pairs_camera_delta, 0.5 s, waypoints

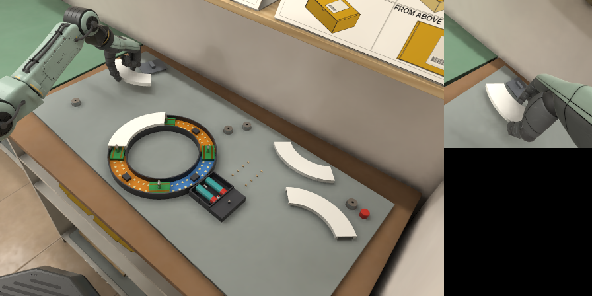R -321 -252 1169, -5 69 72, 60 -56 57, 26, tips 19 25 148, 20 87 150, 8 52 80, -13 49 71. Base. Camera 1510, 5 -69 -72

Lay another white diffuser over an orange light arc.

position x=+25 y=+77 z=-103 rotation rx=-0.2 ry=-0.1 rz=+0.1 grip=-15 thumb thumb_x=+2 thumb_y=+29 thumb_z=-8 index index_x=+5 index_y=-30 index_z=-8 middle middle_x=+0 middle_y=+2 middle_z=-4 ring ring_x=+0 ring_y=+3 ring_z=-4 | base forward=+1 left=+0 turn_left=+0.0
